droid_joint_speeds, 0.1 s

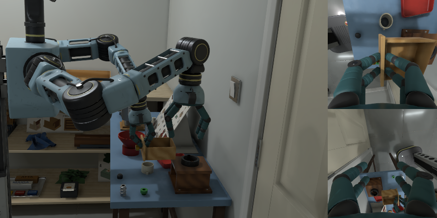R joints 62 78 -39 98 -92 114 35, 423 -449 338, 0 0 -100, -95 31 0, 62, tips 19 -39 131, 19 39 131, -19 38 131, -19 -39 131. L joints 100 -2 -111 89 -89 68 79, 421 -89 173, 16 -2 -99, 97 -19 16, 6, tips 19 13 130, 19 -9 131, -19 -10 131, -19 13 131. Torso joints 765. Base. Camera 25 -1287 653, 35 90 -27, 93 -35 6

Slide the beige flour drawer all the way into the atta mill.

[0.00, 0.00, 0.00, 0.00, 0.00, 0.00, 0.00, 0.45, 0.000, 0.000, 0.000, 0.000, 0.000, 0.000, 0.000, 0.000, 0.000, 0.000, 0.000, 0.000, -0.18, -0.22, -0.10, -0.25, -0.09, -0.09, 0.02, 1.00, 0.000, 0.000, 0.000, 0.000, 0.000, 0.000, 0.000, 0.000, 0.000, 0.000, 0.000, 0.000, 0.000, 0.000, 0.000, 0.00]
